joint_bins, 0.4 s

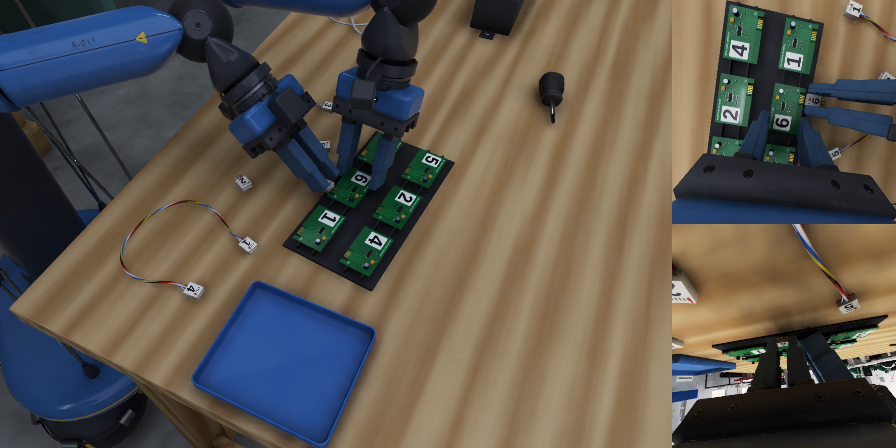R joints -48 19 75 -35 -65 55, 557 134 28, 71 0 -71, 1 100 0, 14. L joints 4 27 71 20 -99 89, 593 173 22, -1 -35 -94, -100 0 0, 39. Torso joints 668. Camera 808 -234 506, -32 52 -79, 85 52 -1

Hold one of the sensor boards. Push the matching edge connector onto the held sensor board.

130 132 121 126 132 129 0 127 128 128 127 125 126 80 128
